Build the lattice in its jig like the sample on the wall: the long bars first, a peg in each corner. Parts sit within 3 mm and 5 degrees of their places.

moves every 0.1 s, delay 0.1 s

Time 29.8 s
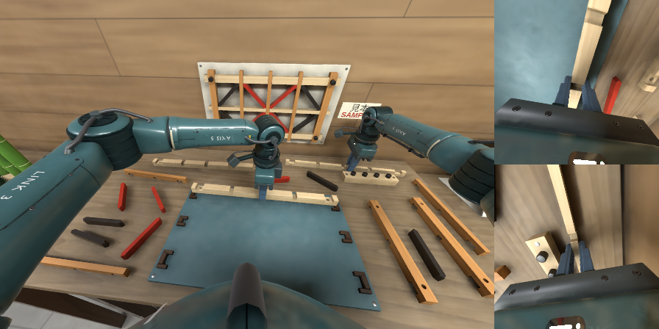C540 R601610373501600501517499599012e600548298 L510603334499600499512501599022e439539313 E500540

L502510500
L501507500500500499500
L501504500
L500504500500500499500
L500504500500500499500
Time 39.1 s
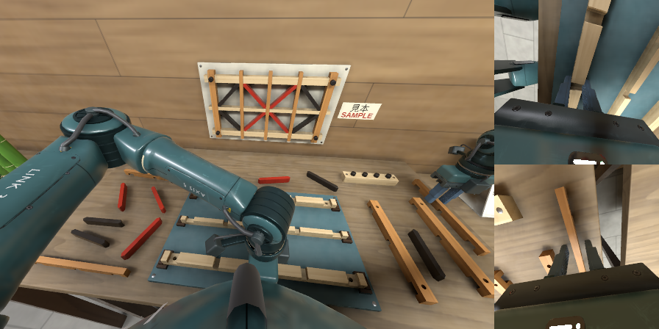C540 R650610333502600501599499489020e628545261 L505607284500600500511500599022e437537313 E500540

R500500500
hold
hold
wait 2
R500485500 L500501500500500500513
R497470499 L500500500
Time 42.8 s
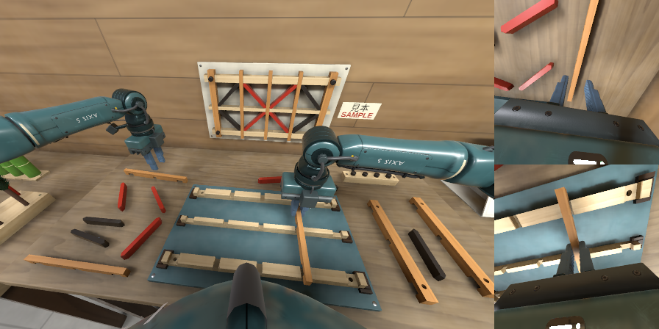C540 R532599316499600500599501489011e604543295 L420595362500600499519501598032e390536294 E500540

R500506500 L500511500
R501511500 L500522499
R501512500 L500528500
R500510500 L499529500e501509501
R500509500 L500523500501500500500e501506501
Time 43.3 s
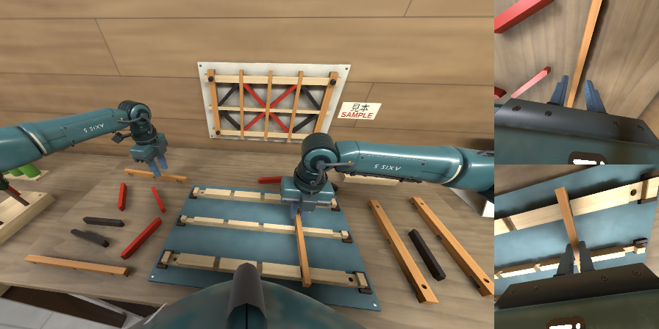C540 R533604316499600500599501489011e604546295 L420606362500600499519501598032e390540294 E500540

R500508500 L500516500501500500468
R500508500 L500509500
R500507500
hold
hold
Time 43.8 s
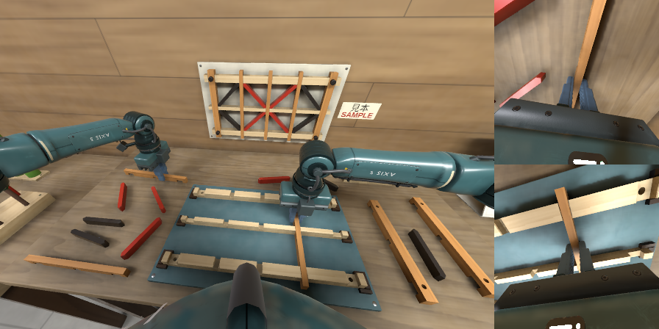C540 R533607316499600500599501489012e604547295 L420610362500600500519500598012e390542294 E500540

hold
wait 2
R500501500500500500514 L500485500500501500500
R500500500 L502471498500503500500
R500498500 L512465491500509500500
R500494500 L524469483500516500500
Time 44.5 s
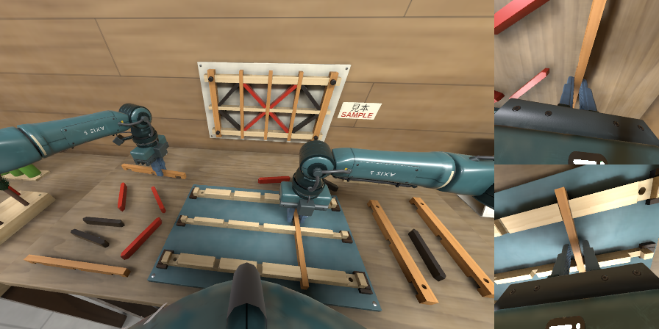C540 R533607316499600500599501489025e604547295 L422601360500600500525500597011e389538293 E500540

R502483500 L533480477500519500500
R506472499500500500516 L539491473499520500500
R523473499 L541498470499519500500
R542481498 L542500470500519500500
R554490498500501500500 L542500470500519500500e506496505
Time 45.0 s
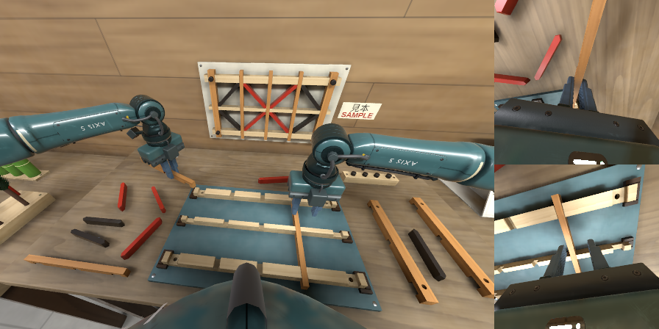C540 R542596316499600500599501489041e612542288 L442595346500600500557500582011e389536293 E500540

R556496498 L542500471499520500500e511495509
R556500498 L541500471499520500500
R557500498 L542501471500520500500
R557500498 L542500471500519499500
R556500498 L542500471499519499500
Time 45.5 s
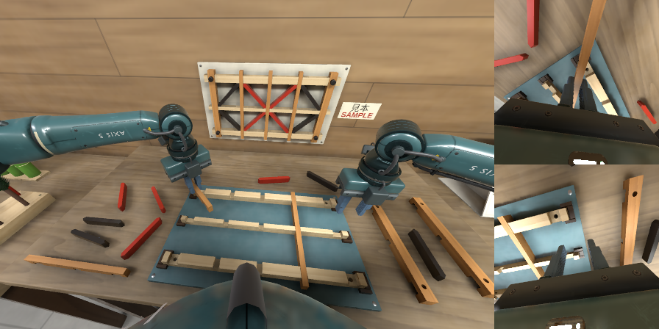C540 R571595314499600501599501488041e627542264 L464595331500600500582500557011e396534299 E500540

R556500498500501499500 L541500471499519500500
R556500498 L542500471500520500500
R556500498 L542500471500520500500
R555500498 L541501471499519500500e533496515
R556499499500500500500 L541501471499519500500
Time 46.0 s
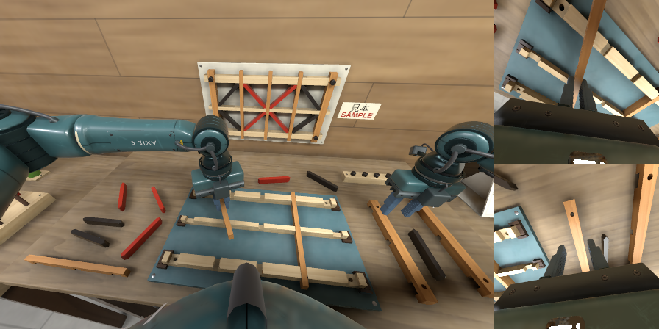C540 R601595313500600501599500487041e632541245 L486595316499600499597501525011e412534307 E500540

R556499499 L541500472500519499500
R554500499 L539501473500518499500
R550500498 L536504475500517500500
R540500499 L527508481500514500500
R529500499 L517511488500510500500
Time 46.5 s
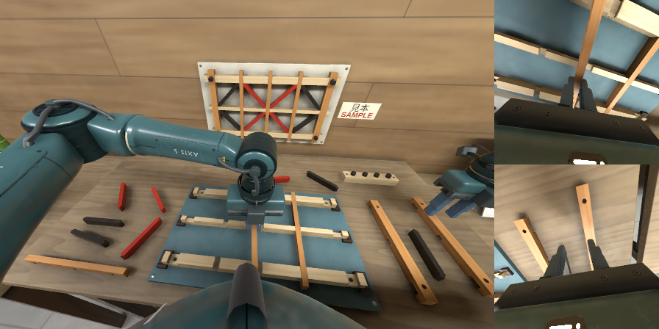C540 R628595312500600501599500487041e632541237 L505597302499600499600501493011e431534312 E500540

R514500500 L507508495500505499500
hold
R500500500
R500500500500501500500
hold
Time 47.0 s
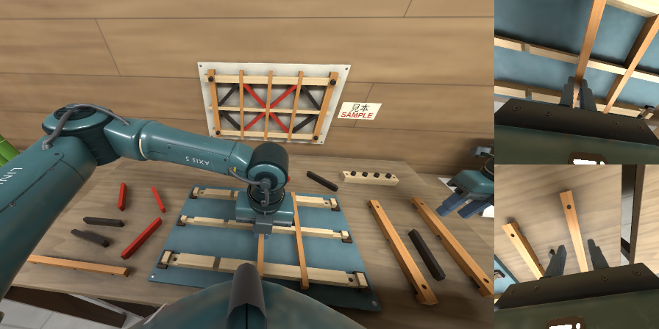C540 R632595312501600501599500487041e633541237 L507599301500600499599500489011e433536312 E500540

hold
R500511500 L499506500
R500522500 L499512500
R500529500 L500513500
R500528500 L500510500
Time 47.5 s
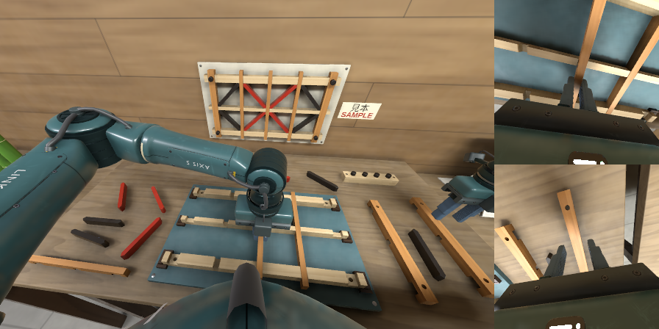C540 R632602312500600501599500486041e633541237 L507603301500600499599500489011e433538312 E500540

R500523500 L500509500
R500516500500501500460 L500509500
R500508501 L500508500
R500503500 L500507500
hold
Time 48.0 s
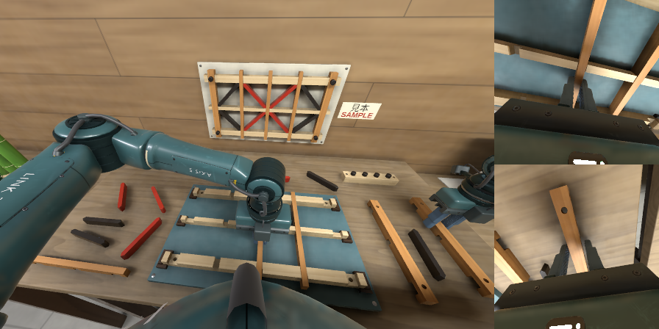C540 R632610312500600501599500486022e633541238 L507607301500600499599500489011e433540313 E500540

R500500500
hold
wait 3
R500486500 L500501500500500500514
R498472500 L500500500
R484465501 L500498500
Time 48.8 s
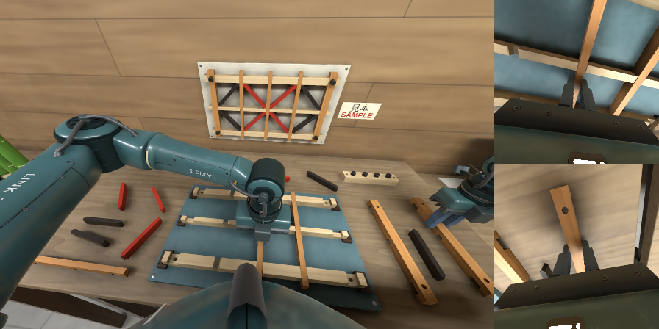C540 R632604312501600501599500486022e632541237 L507607301500600499599500489024e433540313 E500540

R468469502500499500500 L500495500
R455480503 L499483500500499500500
R448492503 L495473500500496500507
R446499503 L481473500500489500500
R445500503 L466481501500483500500
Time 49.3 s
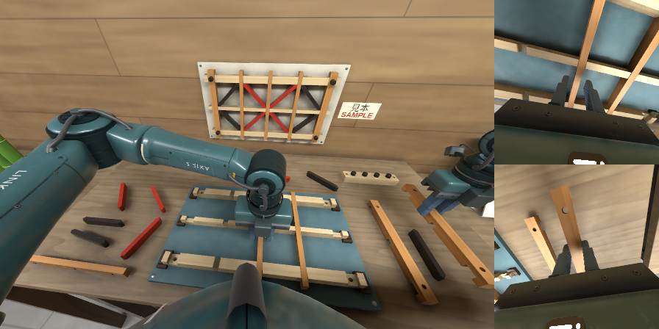C540 R612595313501600501599500486022e632541242 L505599301500600499600500493032e429535312 E500540

R445500503 L456490501500481500500
R445500503 L453496501500480501500
R445500503 L453500500500479501500
R445500504500500500500e489503539 L454500500500480501500
R446500504e486500541 L454500499500480500500
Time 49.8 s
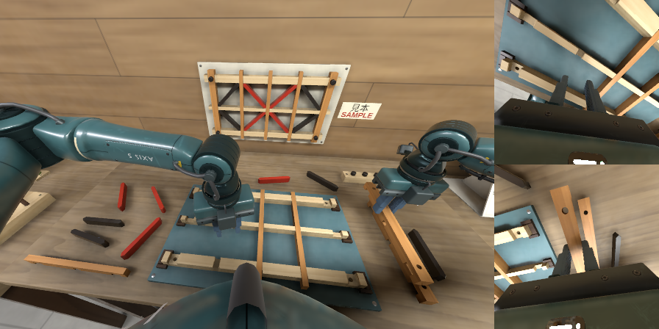C540 R583595315500600501599500486022e629544259 L482595301500600500596500529032e405534304 E500540

R445500504e482502543 L453500498500480500500
R445500503 L453500497499480500500
R445500503 L454500496499480501500
R446500503 L455500494500480501500
R445499504 L455500493500480500500
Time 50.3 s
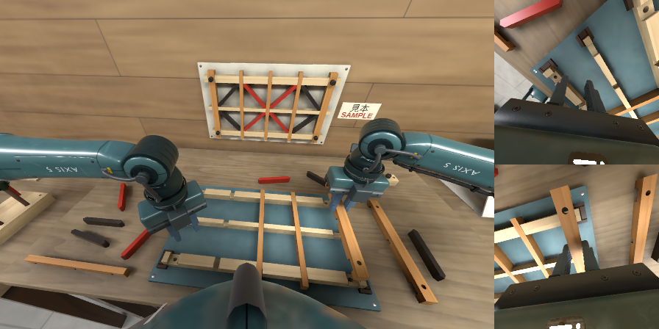C540 R554596317500600501599500486022e616546282 L458595300500600499579500561032e381535286 E500540

R446499504500499500500 L455500491500480500500
R445500504e460499538 L454500490500480501500
R446500504e457500534 L455499489500480501500
R446500504e453501531 L456499488500480500500
R445500503e452502527 L456500486499480500500
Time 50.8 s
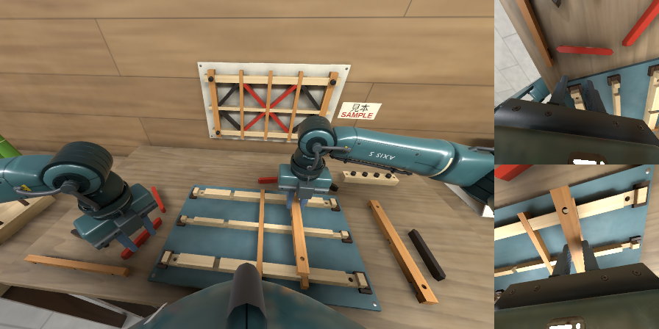C540 R525596320500600500599500487022e594547302 L434595295500600500552500586032e366539257 E500540

R445500503e452499523 L456500486499480500500
R445499503 L458500486500481500500
R445500504 L460500487500482501500
R445500504 L467500489500485501500
R445500504 L476499493500489500500
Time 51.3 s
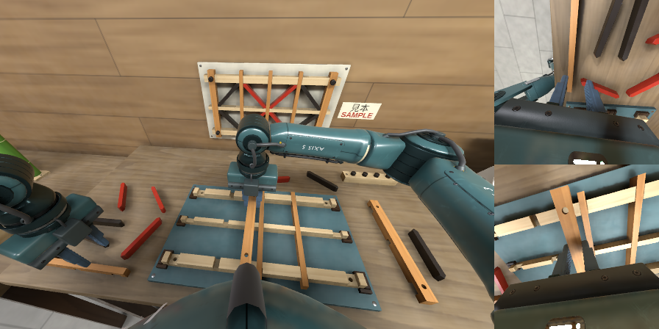C540 R496596322500600500599500487022e567546312 L412595288500600499519501598032e363542229 E500540

R446499503 L488500496500494500500
R446500503
R447501503500499501500
R452503503
R465507503
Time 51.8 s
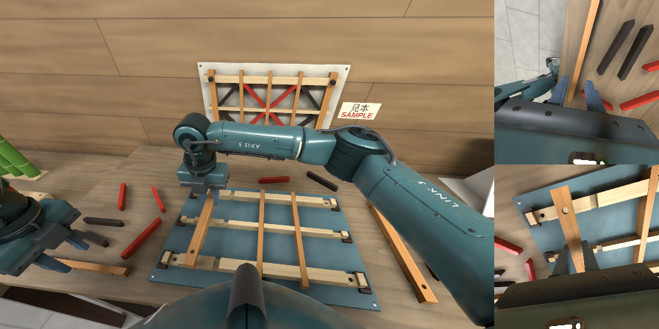C540 R468596324500600500599500488022e539545311 L407595286500600499512501599032e363543225 E500540

R478511502
R490509502
hold
hold
hold
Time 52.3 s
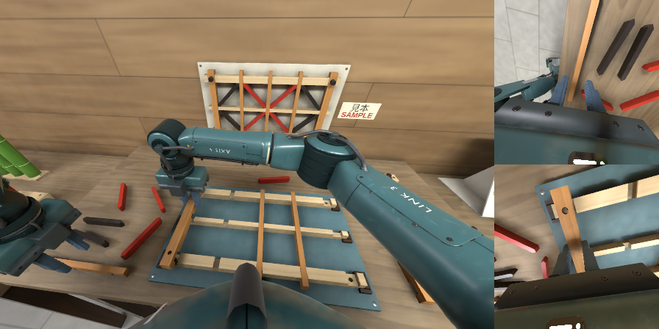C540 R459599324500600501599500488022e533546309 L407595286500600499512501599032e363543225 E500540

R500506501 L499511500e501504499
R500512501 L498522500
R500513500 L498527500500500501500
R500510500500501501500 L499527500
R500509500 L500522500
